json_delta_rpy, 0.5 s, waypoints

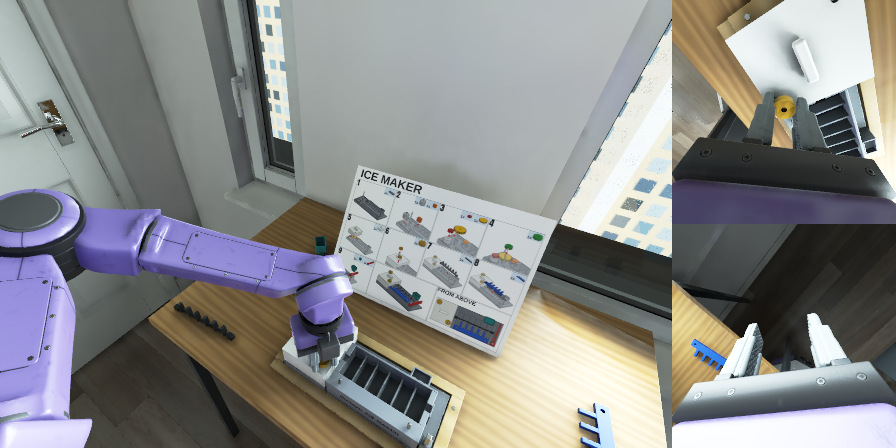R 308 -549 232, 23 -29 -93, -78 -62 0, 56. L 406 154 79, 0 1 -100, 63 -78 -1, 25. Base. Camera 130 30 640, 73 27 -63, 34 -94 0

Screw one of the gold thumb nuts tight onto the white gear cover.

{"right": {"position": {"x": 0.3, "y": -0.3, "z": -0.1}}, "left": {"position": {"x": 0.1, "y": 0.0, "z": -0.1}, "rotation": {"roll": -0.4, "pitch": 0.2, "yaw": -74.3}, "grip": 0.00}}
